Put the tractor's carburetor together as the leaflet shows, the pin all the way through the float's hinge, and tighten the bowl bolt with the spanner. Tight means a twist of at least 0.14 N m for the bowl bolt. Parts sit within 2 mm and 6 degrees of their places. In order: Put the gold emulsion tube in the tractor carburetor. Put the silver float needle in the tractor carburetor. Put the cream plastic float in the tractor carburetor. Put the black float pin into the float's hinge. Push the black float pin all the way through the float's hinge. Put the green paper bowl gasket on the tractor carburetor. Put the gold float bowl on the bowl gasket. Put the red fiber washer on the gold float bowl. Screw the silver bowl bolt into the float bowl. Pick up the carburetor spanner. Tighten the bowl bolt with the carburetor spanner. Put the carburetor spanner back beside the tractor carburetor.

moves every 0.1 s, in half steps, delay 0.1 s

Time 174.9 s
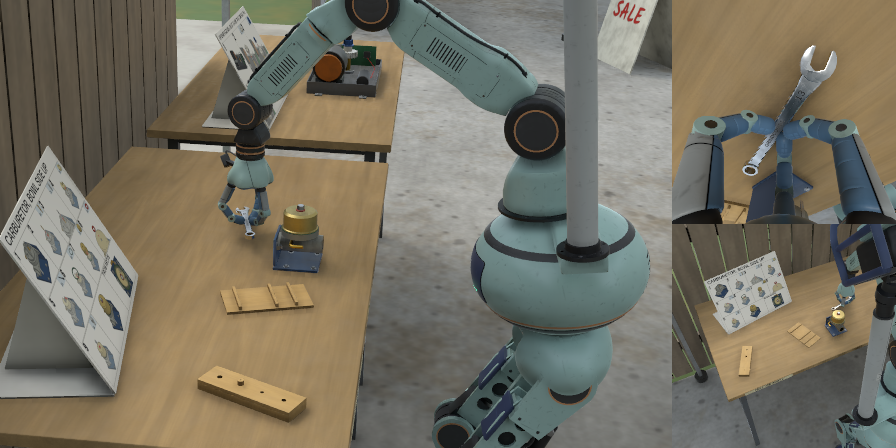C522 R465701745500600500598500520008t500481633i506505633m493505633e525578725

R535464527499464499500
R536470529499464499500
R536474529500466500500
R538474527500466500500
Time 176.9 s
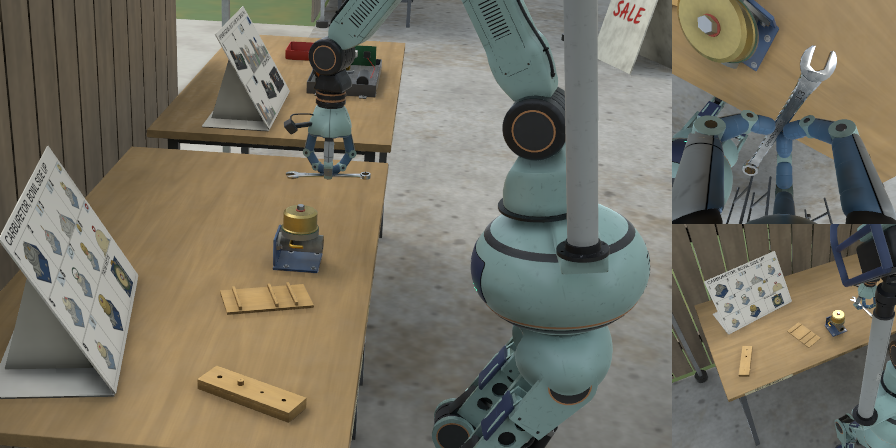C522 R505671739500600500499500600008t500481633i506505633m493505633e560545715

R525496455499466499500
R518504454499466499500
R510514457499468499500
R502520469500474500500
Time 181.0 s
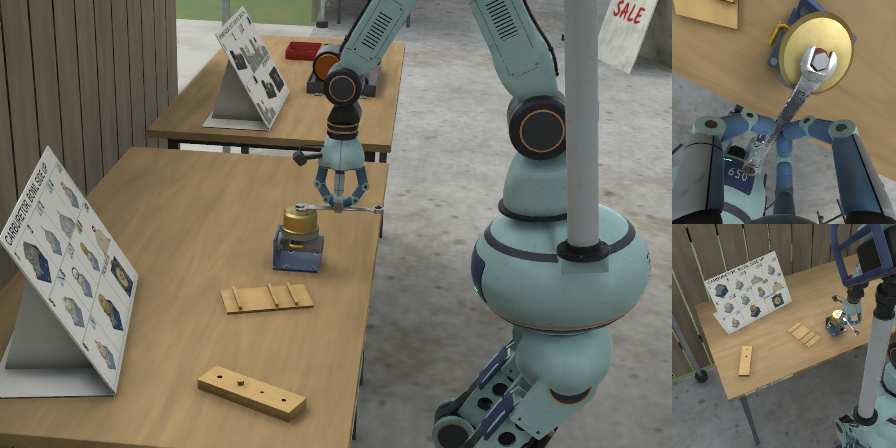C522 R511679713500600500508500600008t500481633i506505633m493505633e559544707

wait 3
R499500499500502500500
R500498492500514500500
R499498483500526500500
R498500479500532500500
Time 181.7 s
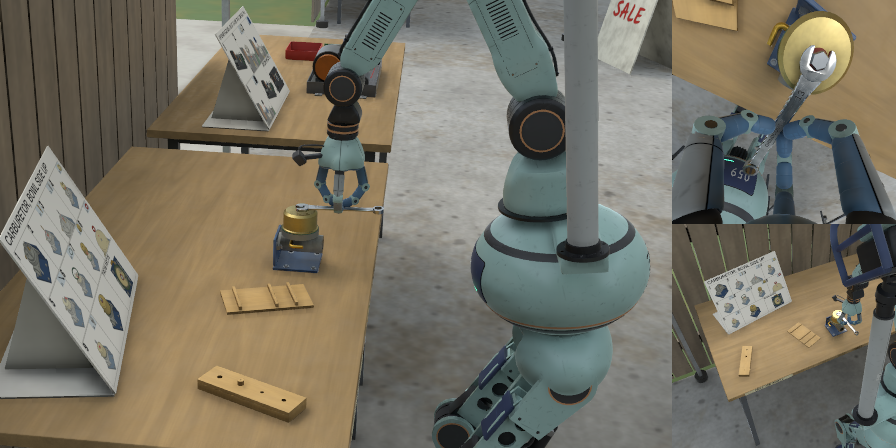C522 R511679713500600500512500599008t500481633i506505633m493505633e559544707

R498500479500532500500
R497500480500532500500
R495500482500528500500
R495500487500518500500
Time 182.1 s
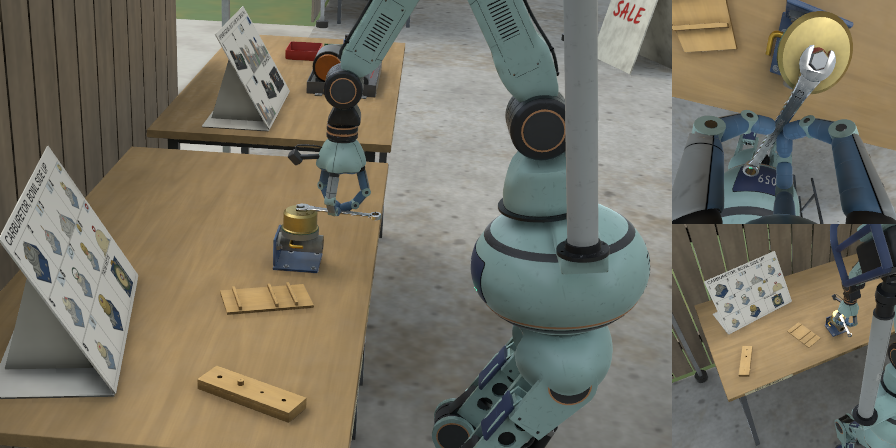C522 R510679708500600500536500593008t500481633i506505633m493505632e559544706

hold
hold
hold
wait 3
R498500493500512500500
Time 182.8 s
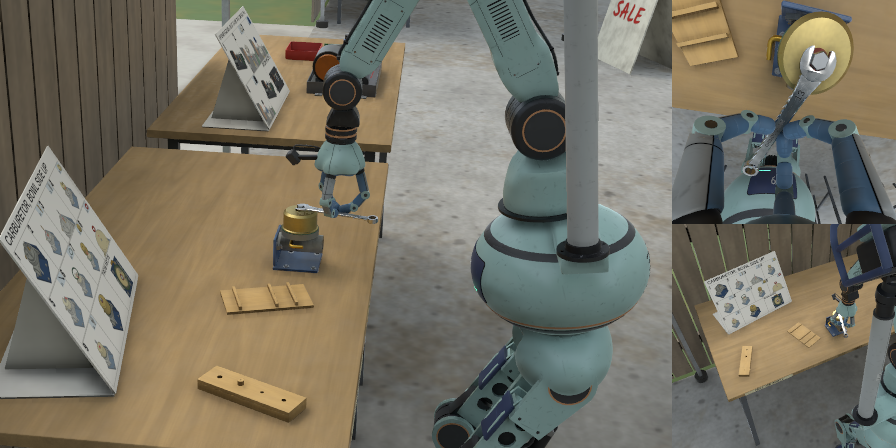C522 R510679706500600500543500590008t500481633i506505633m493505633e559544705

R494500486500524500500
R492500482500526500500
R491498483500526500500
R491500483500528500500
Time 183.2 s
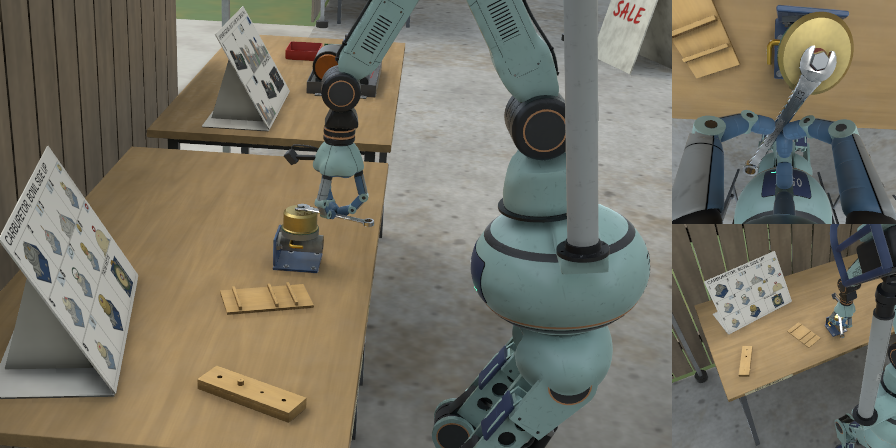C522 R509679704500600500555500583008t500481633i506505633m493505633e558545704

R490500485500528500500
R490500485500528500500
R488498486500526500500
R488500486500526500500
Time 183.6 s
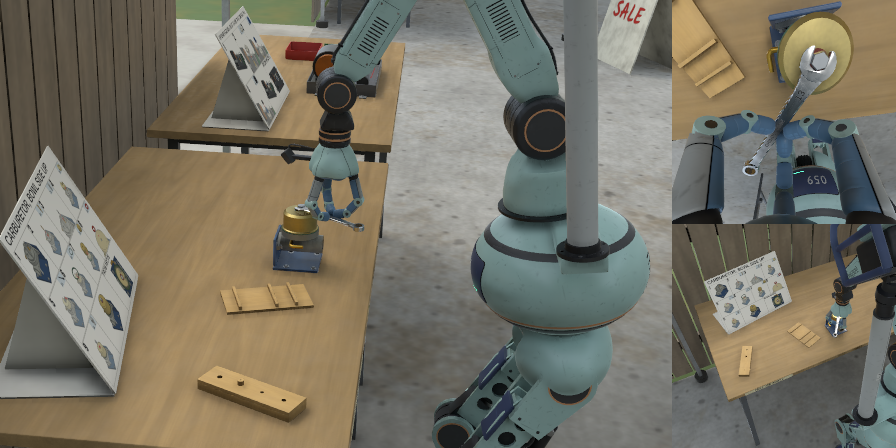C522 R507679700500600500572500570008t500481633i506505633m493505633e557545703

R490500488500526500500
R493500493500516500500
hold
hold
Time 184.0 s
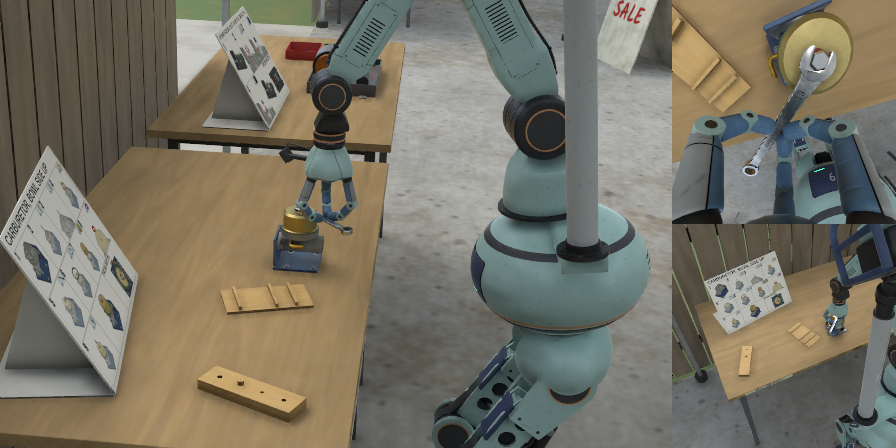C522 R504679698501600500583500556008t500481633i506505633m493505633e556546702

hold
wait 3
R496500496500510500500
R490500490500520500500
R487500491500522500500
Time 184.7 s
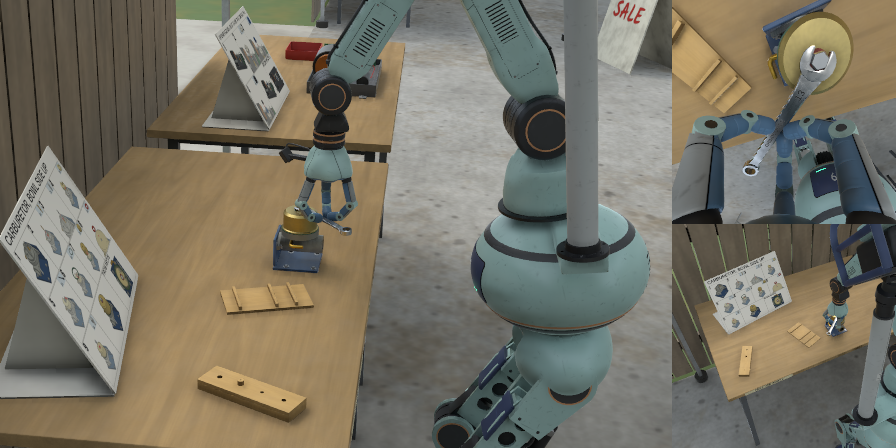C522 R504679698500600500584500554008t500481633i506505633m493505632e555546702

R487498491501522501500
R487498491501522501500
R487500493500522500500
hold
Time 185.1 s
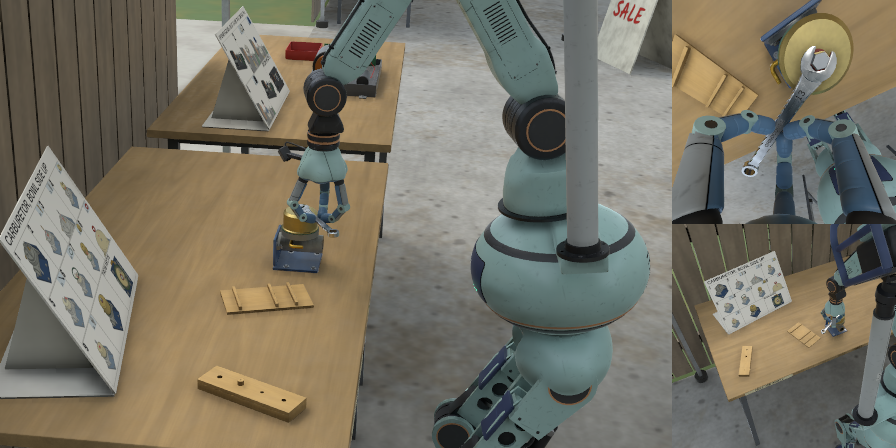C522 R501679696500600500592500539008t500481633i506505633m493505632e554547701

R499500499500504500500
hold
hold
hold
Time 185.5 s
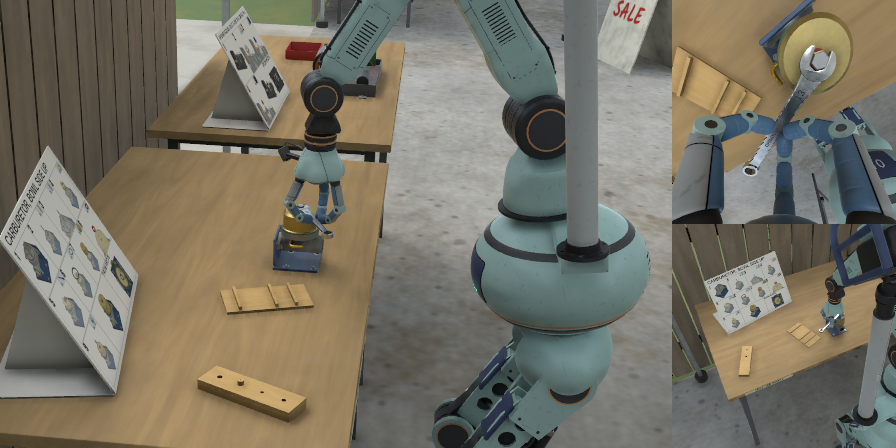C522 R500679695500600500594500533008t500481633i506505633m493505632e553547701

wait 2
R506500500500494500500
R511498497500490500500
R517498488500492500500
R518496481
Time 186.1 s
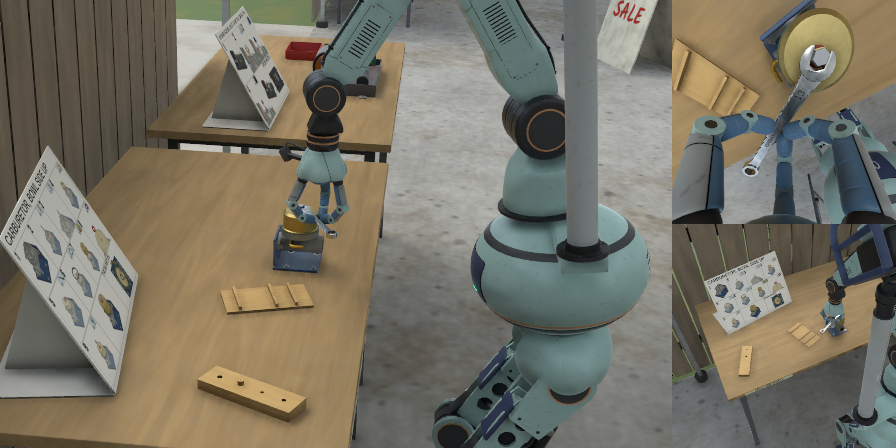C522 R502679695500600500593500537008t500481633i506505633m493505632e554547701

R514482483
R508470488
R505478494
hold
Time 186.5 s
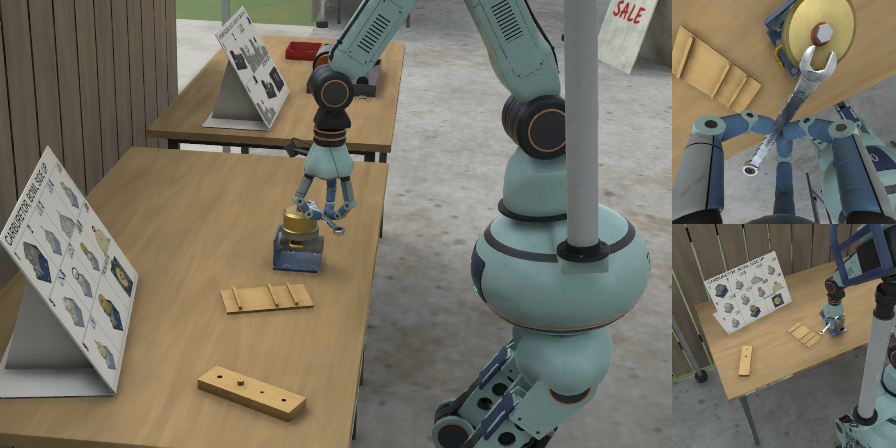C522 R505675691500600500592500538008t500481633i506505633m493505632e558545700

hold
hold
R502500510500486500500
R504500523500470500500
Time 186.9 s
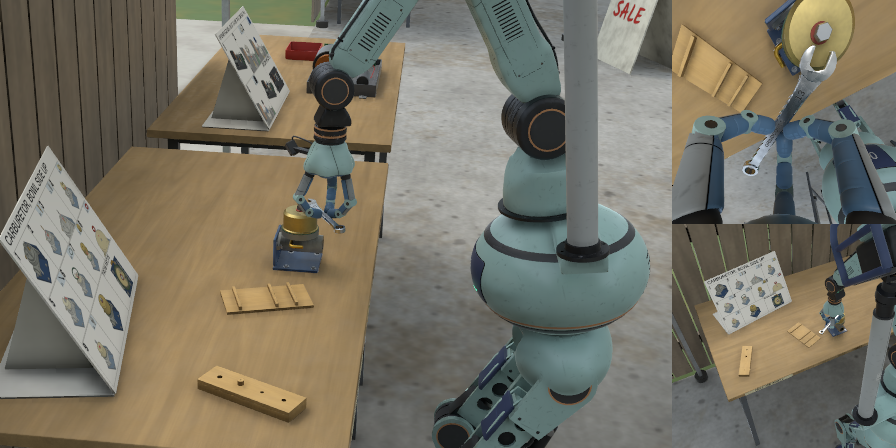C522 R505674691500600500592500539008t500481633i506505633m493505632e559544700

R505498527500466500500
R504498525500466500500
R505500524500466500500
R505500527500464500500
